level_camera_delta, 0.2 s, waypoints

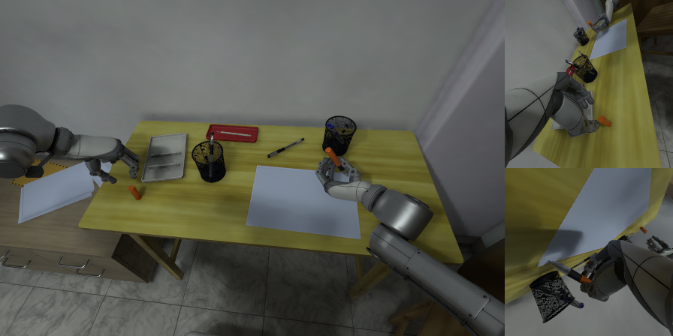R 203 555 451, 0 2 100, -87 50 -1, 9, tips 16 36 133, 25 61 135, 5 62 135, -10 71 131. L -375 518 403, 0 100 0, -90 0 -44, 34, tips 14 -26 134, 25 -76 135, 7 -75 135, -11 -43 71. Base. Camera 627, -4 78 62, 100 6 0

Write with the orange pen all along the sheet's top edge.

R490502501500500500491t508539480i495478489m500486494r500501499 L500500500501500500501t500500500i500500500m500500500r500500500 B500500500
